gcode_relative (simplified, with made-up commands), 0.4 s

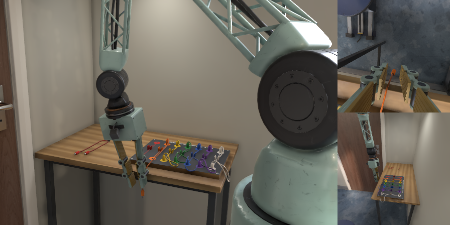R 506 -370 790, -17 -15 -97, 99 -3 -17, 30. Base. Camera 85 531 1284, 32 -91 -25, -94 -34 3

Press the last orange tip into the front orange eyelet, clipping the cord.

G91 G1 X-6.8 Y-11.9 Z-36.5 A-0.1 B0.0 C0.4 S21.8
